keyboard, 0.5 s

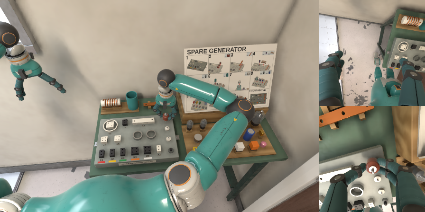R 24 728 580, 0 100 0, 99 0 -13, 22, tips 0 -20 144, 12 19 146, -12 20 146. L -451 511 521, 0 100 0, 98 0 18, 126, tips 0 75 145, 12 -74 147, -12 -74 147. Base. Camera 1621, -1 75 66, 100 1 0

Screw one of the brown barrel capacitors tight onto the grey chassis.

R> d2 w1 e62 x15 thumb 0 -3 2 index 0 2 0 middle 0 2 1
